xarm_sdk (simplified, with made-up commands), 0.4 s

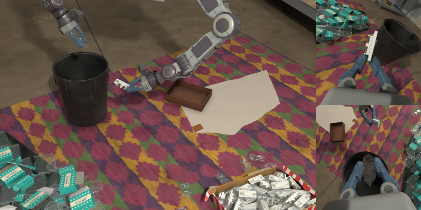R 247 -127 423, -3 56 -83, 100 7 1, 22. L 278 80 276, 29 -86 -43, -92 -36 11, 4. Base. Camera 1334 553 1090, -75 -25 -61, -33 94 2
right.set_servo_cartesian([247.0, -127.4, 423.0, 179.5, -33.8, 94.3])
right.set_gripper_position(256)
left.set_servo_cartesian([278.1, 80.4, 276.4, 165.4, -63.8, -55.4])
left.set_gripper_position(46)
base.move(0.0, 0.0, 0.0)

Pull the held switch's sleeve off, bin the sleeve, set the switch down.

right.set_servo_cartesian([199.6, -182.9, 348.0, 179.9, -30.7, 98.7])
right.set_gripper_position(4)
left.set_servo_cartesian([257.4, 171.4, 194.1, 172.4, -36.9, -40.2])
left.set_gripper_position(0)
base.move(0.0, 0.1, 0.0)
